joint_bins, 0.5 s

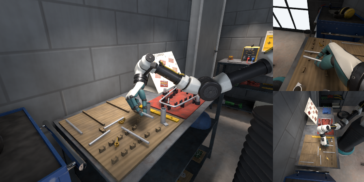R joints 62 4 63 50 -102 -13, 631 -99 93, -36 41 -84, 76 65 -1, 0, tips 15 35 124, 16 54 126, 6 45 63, -10 42 56, -22 42 50. Torso joints 281. Base. Camera 620 428 393, 6 -93 -36, -100 -5 -2

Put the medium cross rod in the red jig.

87 172 214 185 100 163 1 128 128 128 128 128 128 128 128 128 128 128 128 128 128 128 128 128 128 128
